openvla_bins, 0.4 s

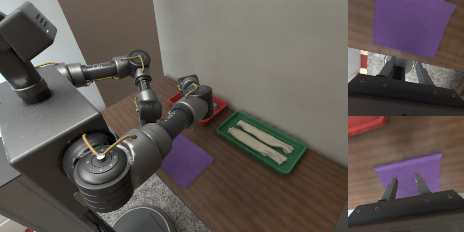R 92 60 1039, 8 72 69, 68 46 -57, 45. L -72 169 930, 18 66 73, 68 46 -57, 54. Base. Camera 1755, -9 -72 -68

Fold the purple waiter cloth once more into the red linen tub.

129 132 132 128 128 128 104 129 132 132 128 128 128 125 128 128 128
